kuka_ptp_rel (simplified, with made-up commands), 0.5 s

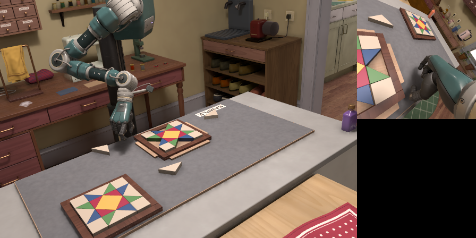R joints -58 11 27 134 -9 -77 87, 109 -416 53, 0 0 -100, -1 -100 0, 32, tips 15 14 108, 15 79 109, 6 43 74, -10 40 66, -21 39 59. Torso joints 895. Base. Camera 631 -1501 664, -25 87 -42, 97 23 -9

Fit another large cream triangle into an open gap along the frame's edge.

PTP_REL {A1 -4.43, A2 -5.58, A3 8.53, A4 -5.93, A5 4.81, A6 7.20, A7 1.57}
